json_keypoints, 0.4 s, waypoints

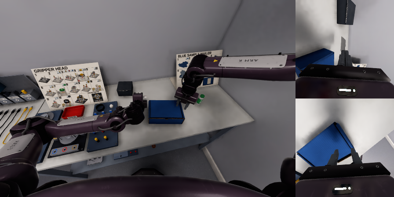R 500 -209 136, 1 -1 -100, -49 -87 0, 40. L 531 46 174, 87 -3 -50, 50 1 87, 0. Base. Head 0 49. Camera 134 0 626, 66 0 -75, 0 -100 0
{"right": {"points": [498.2, -208.4, 255.7, 514.6, -183.0, 135.8, 485.4, -235.2, 135.7]}, "left": {"points": [426.7, 50.1, 233.4, 535.8, 46.3, 182.6, 525.8, 46.1, 165.2]}, "base": [0.0, 0.0, 0.000], "head": [0.001, 0.852]}

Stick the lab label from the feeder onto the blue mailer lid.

{"right": {"points": [572.5, -273.8, 255.8, 572.3, -243.5, 135.9, 571.6, -303.4, 135.7]}, "left": {"points": [404.1, -70.1, 215.7, 517.4, -69.8, 174.7, 509.0, -69.5, 156.6]}, "base": [0.1, -0.1, 0.000], "head": [-0.001, 0.850]}
